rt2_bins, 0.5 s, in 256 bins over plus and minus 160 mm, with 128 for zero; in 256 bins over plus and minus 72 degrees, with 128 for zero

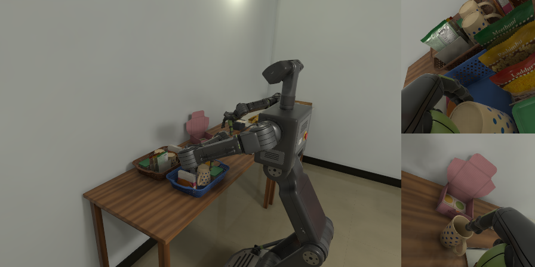R 467 -288 232, 14 -9 -99, 86 -49 17, 94, tips 15 -9 124, 23 98 127, 6 103 125, -10 40 66, -21 39 59. L 413 68 122, 0 4 -100, -98 -19 -1, 60, tips 15 -10 125, 24 -84 125, 6 -86 125, -10 -42 56, -22 -41 51. Base. Camera -289 1166 830, 52 -78 -36, -83 -56 2

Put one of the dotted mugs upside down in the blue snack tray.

0 128 128 128 128 128 128 6 128 128 128 128 128 128 128 128 128 128 128 128 128 128 128 128 123 108 128 128 108 135 128 128 128 128 128 128 128 128 128 128 128 128 128 128 128 128 128 128
